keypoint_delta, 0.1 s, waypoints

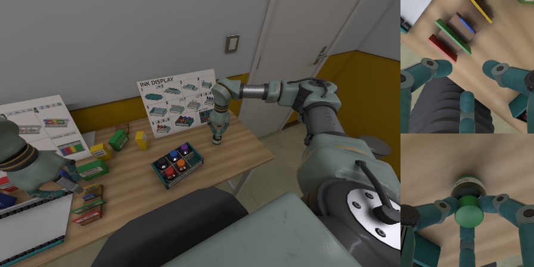R 89 500 467, 0 100 0, 81 0 -58, 26, tips 0 -19 146, 19 12 147, -18 10 146. L -388 404 156, 0 100 0, -16 0 99, 39, tips 0 28 146, 24 -14 147, -24 -14 147. Base. Head -25 47. Camera 1413, 0 73 68, 100 0 0

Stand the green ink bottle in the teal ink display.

R499481500514499492489499509t500511495i485490492m514492493 L499500500502500495501500504t500499500i499500500m500500500 B500499500 E501500
